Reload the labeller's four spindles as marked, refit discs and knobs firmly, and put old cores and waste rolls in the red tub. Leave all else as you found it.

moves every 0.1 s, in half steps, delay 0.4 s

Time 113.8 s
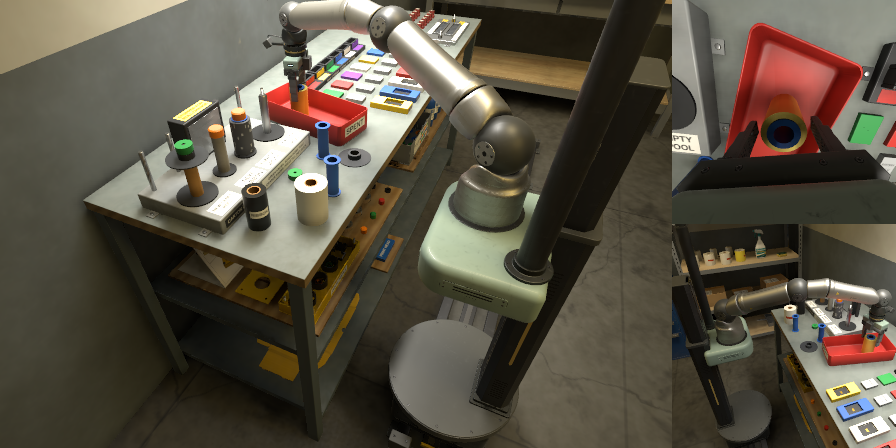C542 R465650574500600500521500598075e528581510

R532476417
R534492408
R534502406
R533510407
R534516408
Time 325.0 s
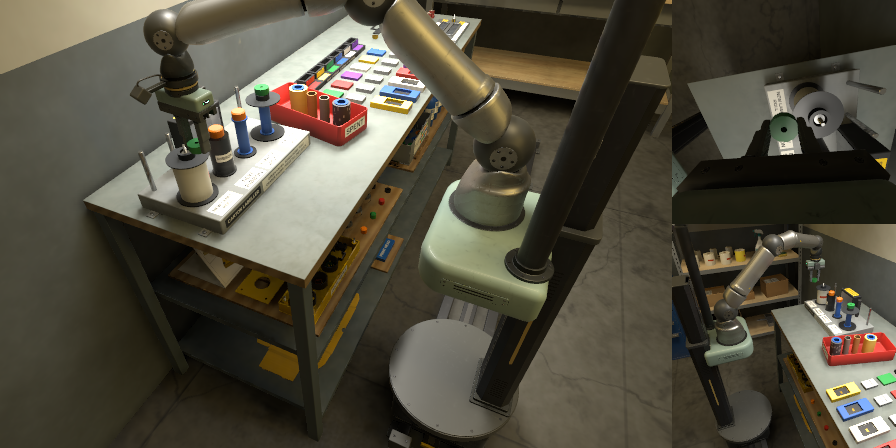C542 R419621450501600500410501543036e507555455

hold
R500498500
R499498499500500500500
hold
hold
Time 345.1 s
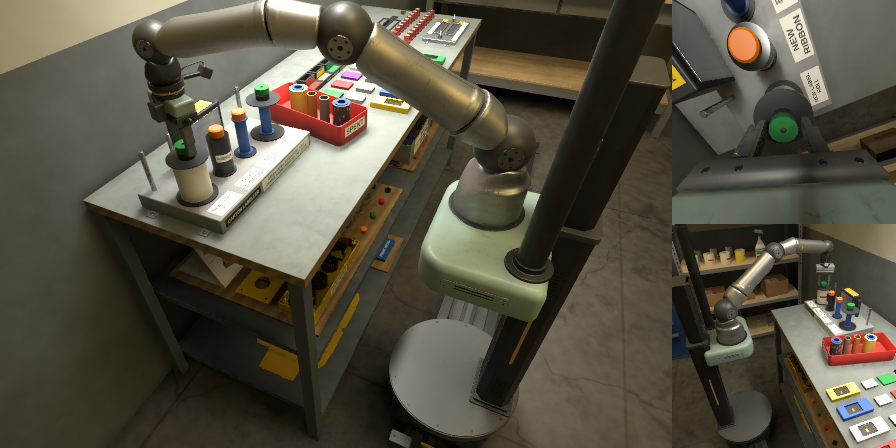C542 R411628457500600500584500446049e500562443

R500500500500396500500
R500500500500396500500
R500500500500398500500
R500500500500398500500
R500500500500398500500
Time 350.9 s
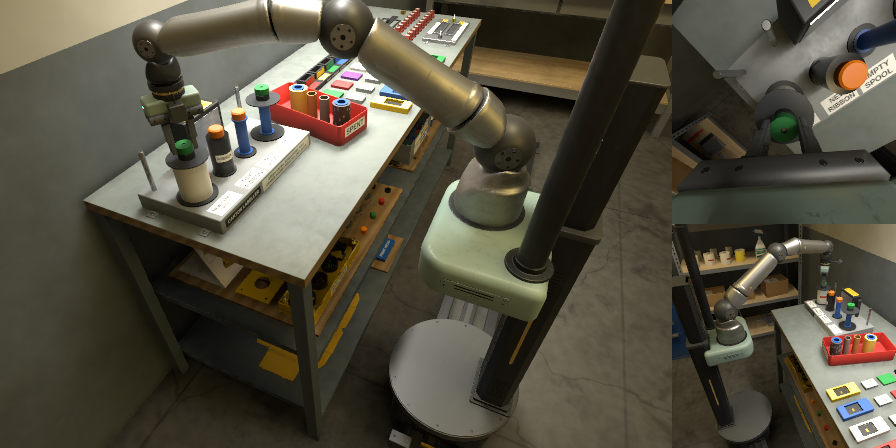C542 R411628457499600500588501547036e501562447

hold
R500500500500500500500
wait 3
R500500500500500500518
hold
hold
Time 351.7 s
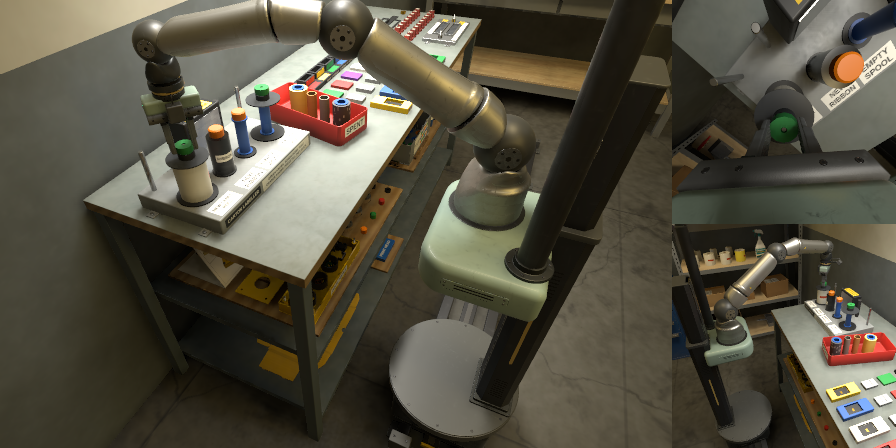C542 R411628457500600500590500544036e501562447

hold
R500498500
R501490499500504500500
R501478499
R504458498500502500500
R508440497
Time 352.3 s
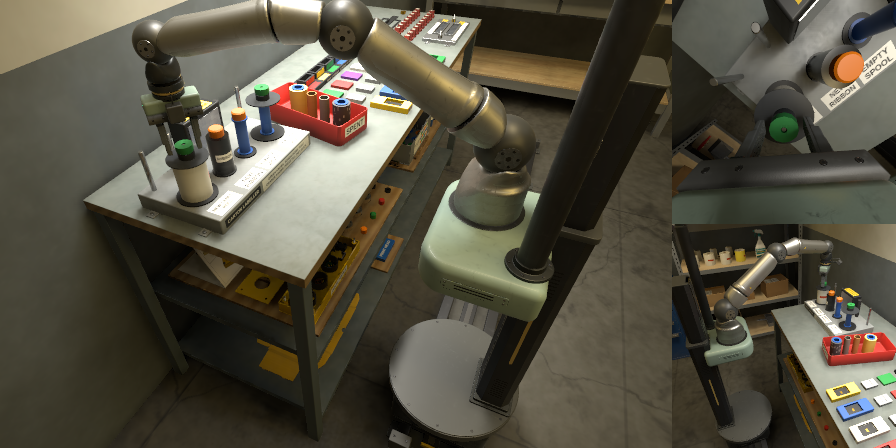C542 R411628457500600500590500544054e501562447

R528440488
R547454479500500500540
R563462471500500500540
R573466467501500499540
R573470467500500497516
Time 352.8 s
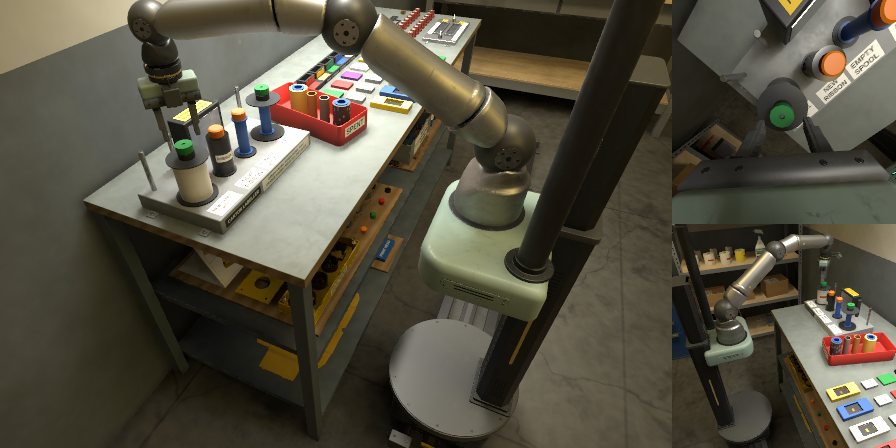C542 R414617456499600500591501542054e504557446

R566474471499500499500
R546482480
R529488486
R513496493
hold
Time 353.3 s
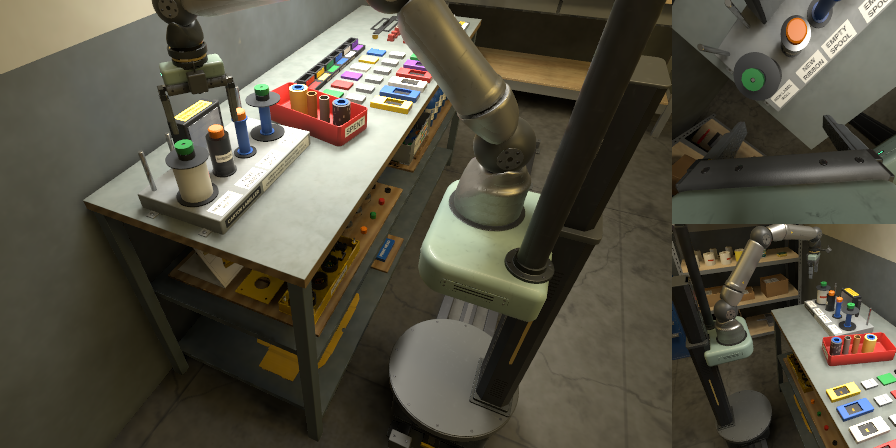C542 R432608447500600500591500542110e522539441

hold
hold
hold
hold
hold
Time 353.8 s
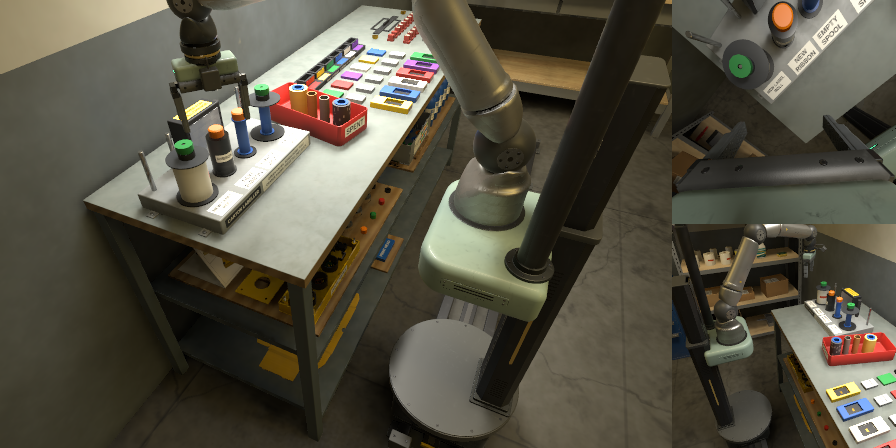C542 R436606446500600500591500542110e526536441

hold
hold
hold
hold
hold
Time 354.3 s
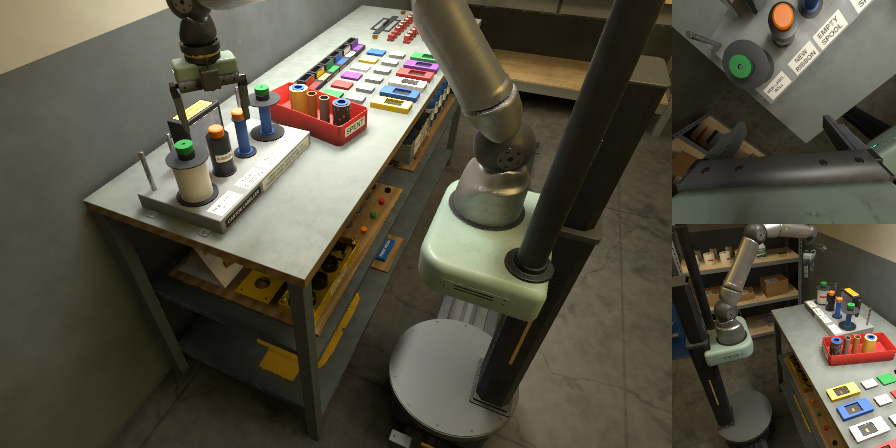C542 R436606446500600500591500542110e526536441

hold
hold
hold
hold
hold
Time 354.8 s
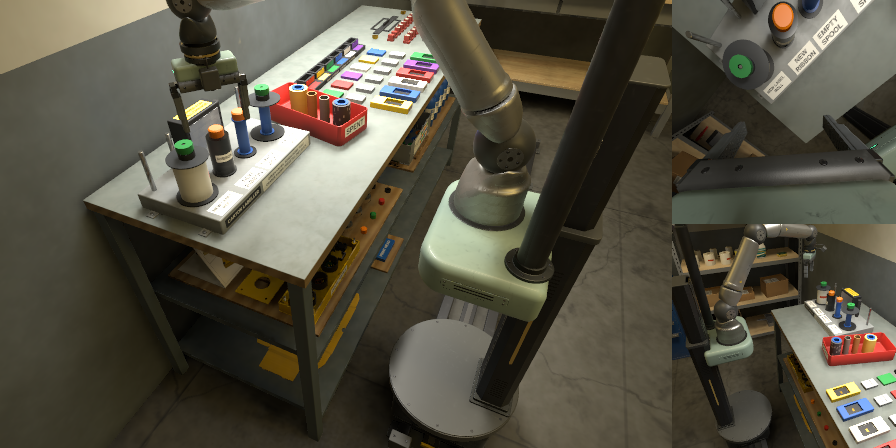C542 R436606446500600500591500542110e526536441

done
